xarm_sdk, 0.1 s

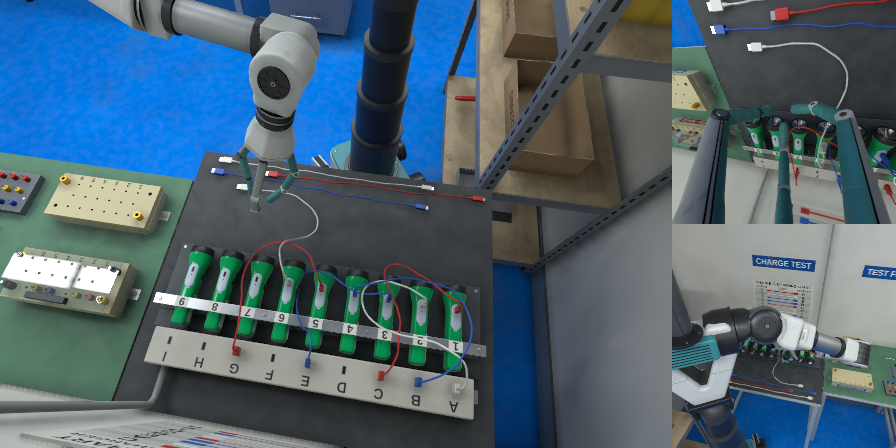R 272 -424 920, 7 -32 -95, 90 42 -7, 25, tips 0 -19 200, 16 9 199, -17 9 199. Base. Camera 668 -429 1594, -39 16 -91, 40 92 0
arm.set_servo_cartesian([271.5, -423.7, 920.5, -175.7, 18.5, 116.3])
arm.set_gripper_position(121)
arm.move_thumb(0.0, -18.6, 199.9)
arm.move_index(16.5, 9.4, 199.5)
arm.move_middle(-16.5, 9.4, 199.5)
base.move(0.0, 0.0, 0.0)

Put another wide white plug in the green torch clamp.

arm.set_servo_cartesian([230.3, -424.3, 905.4, -163.4, 17.2, 127.1])
arm.set_gripper_position(120)
arm.move_thumb(0.0, -18.6, 199.8)
arm.move_index(15.9, 9.3, 199.4)
arm.move_middle(-16.0, 9.2, 199.5)
base.move(0.1, -0.1, 0.0)
